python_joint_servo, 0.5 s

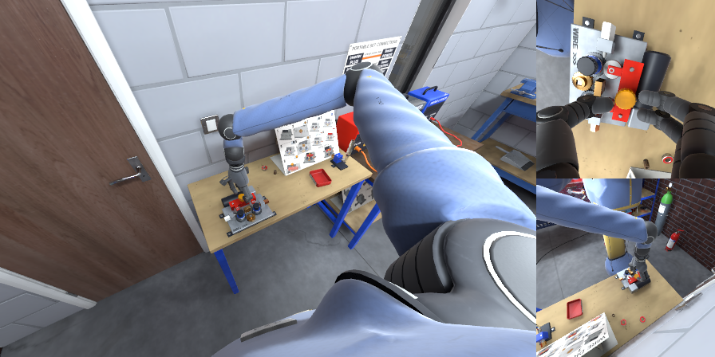R joints 91 38 -109 107 -72 -5 147, 705 -183 100, 0 0 -100, 98 20 0, 36, tips 0 -30 158, 15 28 160, -15 29 160. Torso joints 817. Base. Camera 131 -42 814, 62 -31 -72, -44 -90 0
arm.servo_j([1.584, 0.656, -1.906, 1.874, -1.257, -0.091, 2.573])
arm.gripper.move(0.036)
arm.move_thumb(0.000, -0.030, 0.158)
arm.move_index(0.015, 0.028, 0.160)
arm.move_middle(-0.015, 0.029, 0.160)
torso.move(0.817)
base.move(0.000, 0.000, 0.000)

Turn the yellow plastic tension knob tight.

arm.servo_j([1.764, 0.671, -1.969, 2.002, -1.261, 0.021, 2.675])
arm.gripper.move(0.035)
torso.move(0.820)
